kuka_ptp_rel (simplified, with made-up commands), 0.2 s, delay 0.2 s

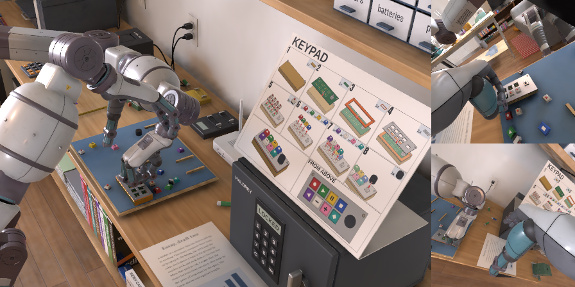R joints 12 78 68 122 88 -98 20, 498 -545 340, 0 0 -100, 100 0 0, 119, tips 21 -14 152, 30 130 154, 6 130 155. L joints 120 -16 -87 65 120 -90 -87, 534 -386 61, -2 0 -100, 98 22 -2, 0, tips 24 -49 133, 27 -68 135, 8 -55 83. Torso joints 278. Camera 243 -1536 1018, 34 75 -57, 92 -40 1

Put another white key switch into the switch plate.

R: PTP_REL {A1 0.00, A2 -0.04, A3 0.01, A4 -0.03, A5 -0.01, A6 0.00, A7 -0.05}
L: PTP_REL {A1 -0.23, A2 -0.10, A3 -0.08, A4 -0.19, A5 -0.17, A6 -0.07, A7 -0.30}
